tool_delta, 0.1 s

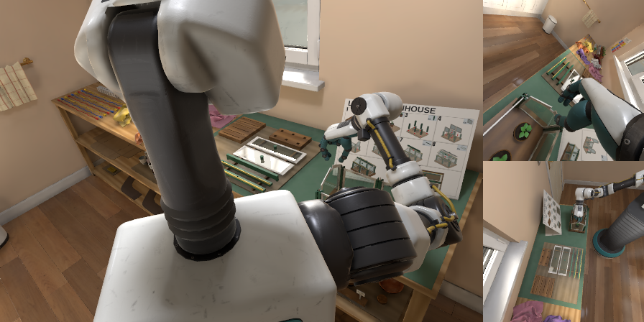R 219 574 779, -2 99 10, -85 -7 52, 25, tips 15 27 125, 24 67 126, 6 67 125, -10 40 66, -21 39 60. Base. Camera 1555, -7 58 81, 99 13 0

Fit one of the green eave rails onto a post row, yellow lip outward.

R501498497501498492500t500500500i500500500m500500500r500500500l500500499 B500500500
